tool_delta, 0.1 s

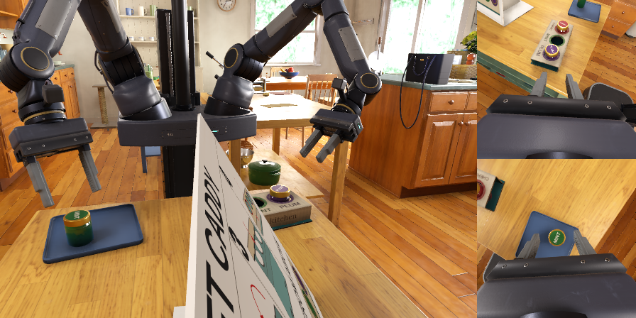R -281 231 507, 35 89 -29, -64 0 -77, 69. L 174 226 718, -62 61 -48, -61 -1 79, 37. Camera 1131, 0 32 95, 100 -1 0

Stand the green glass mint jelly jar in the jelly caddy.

R493499514
